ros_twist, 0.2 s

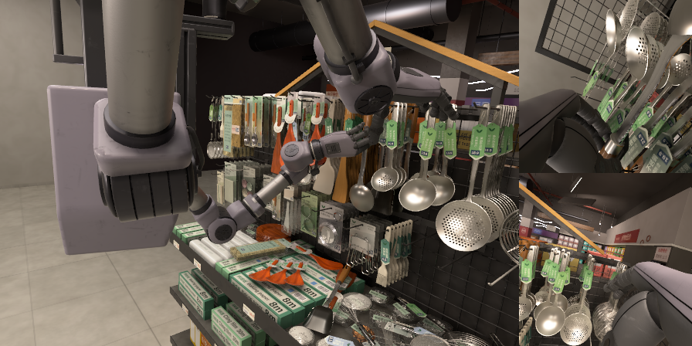R 467 -173 688, 48 41 -78, 87 -10 48, 96, tips 15 -12 123, 26 105 124, 5 106 125, -16 106 122, -40 102 103. L 659 181 629, 88 17 44, -19 98 0, 18, tips 16 -29 124, 22 -61 126, 5 -62 125, -11 -54 121, -30 -56 109. Base. Camera 36 -646 709, 33 92 -21, 95 -32 5

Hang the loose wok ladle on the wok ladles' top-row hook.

right_twist: {linear: {x: 0.000, y: 0.000, z: 0.000}, angular: {x: 0.00, y: 0.00, z: 0.00}}
right_gripper: {position: 0.096}
right_thumb: {thumb_x: 0.000, thumb_y: 0.000, thumb_z: 0.000}
right_index: {index_x: 0.000, index_y: 0.000, index_z: 0.000}
right_middle: {middle_x: 0.000, middle_y: 0.000, middle_z: 0.000}
right_ring: {ring_x: 0.000, ring_y: 0.000, ring_z: 0.000}
right_little: {little_x: 0.000, little_y: 0.000, little_z: 0.000}
left_twist: {linear: {x: 0.000, y: 0.000, z: 0.000}, angular: {x: 0.00, y: 0.00, z: 0.00}}
left_gripper: {position: 0.021}
left_thumb: {thumb_x: -0.001, thumb_y: 0.021, thumb_z: -0.003}
left_index: {index_x: 0.003, index_y: -0.018, index_z: -0.001}
left_middle: {middle_x: 0.000, middle_y: -0.019, middle_z: -0.001}
left_ring: {ring_x: -0.003, ring_y: -0.018, ring_z: 0.000}
left_little: {little_x: -0.001, little_y: -0.018, little_z: 0.000}
cmd_vel: {linear: {x: 0.000, y: 0.000}, angular: {z: 0.00}}
